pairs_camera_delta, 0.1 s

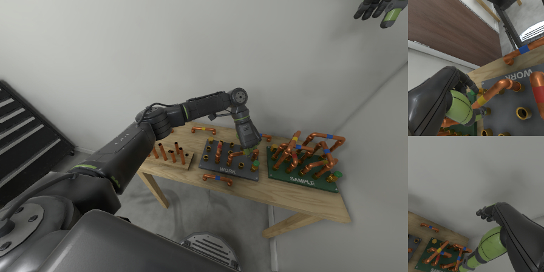R 341 -241 272, 0 68 73, 36 -69 63, 96, tips 15 -12 123, 21 106 124, 4 106 125, -13 107 122, -28 104 102. L 175 61 573, 27 59 76, -20 -73 65, 18, tips 16 -23 124, 16 -70 125, 7 -43 66, -10 -41 59, -22 -40 54. Base. Camera 560, 0 -68 -74

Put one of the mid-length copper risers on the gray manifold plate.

R: position x=+0 y=+0 z=+0 rotation rx=+0.0 ry=+0.1 rz=+0.0 | L: position x=-1 y=-5 z=-6 rotation rx=+0.0 ry=+0.0 rz=+0.0 grip=-1 thumb thumb_x=-1 thumb_y=-1 thumb_z=+0 index index_x=-1 index_y=+0 index_z=+0 middle middle_x=+0 middle_y=+0 middle_z=+7 ring ring_x=+0 ring_y=+0 ring_z=+3 little little_x=+1 little_y=+1 little_z=+4 | base forward=+0 left=+0 turn_left=+0.0
